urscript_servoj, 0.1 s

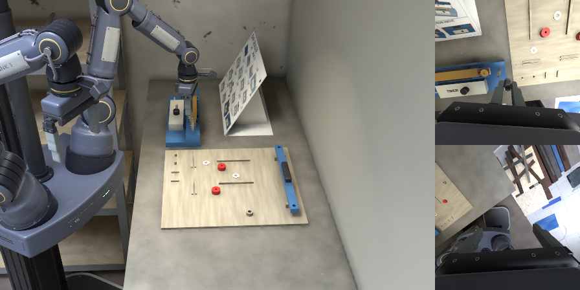R joints -19 8 3 64 -21 115 14, 380 -231 520, 0 0 -100, 0 -100 0, 110. L joints 50 4 -7 113 -13 47 -32, 226 504 169, 1 0 -100, 30 -96 1, 16. Torso joints 594. Base. Camera 1055 -919 1138, -37 74 -56, 89 45 0
servoj([-0.3336, 0.1389, 0.0522, 1.1153, -0.3641, 1.9989, 0.2519]) # right
rq_move(0) # right
servoj([0.8735, 0.0667, -0.1250, 1.9768, -0.2347, 0.8154, -0.5608]) # left
rq_move(218) # left
set_torso([0.594])
set_base([0.000, 0.000, 0.0000])

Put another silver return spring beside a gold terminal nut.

servoj([0.8926, 0.1028, -0.1462, 1.9054, -0.2182, 0.8380, -0.5691]) # left
rq_move(234) # left
set_base([0.000, 0.000, -0.0002])
